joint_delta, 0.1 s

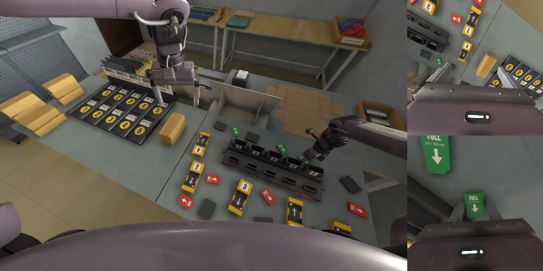R joints 79 61 -118 61 -53 12 -109, 466 -529 862, 0 0 -100, 42 -91 0, 50. L joints 132 17 -120 90 -75 40 158, 506 80 1228, 0 0 -100, 0 100 0, 110. Torso joints 850. Base. Head 0 54. Camera 130 -3 1551, 58 0 -81, 0 -100 0

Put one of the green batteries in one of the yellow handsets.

R500499500498499501500460 L500500500499500500500500 B500500500
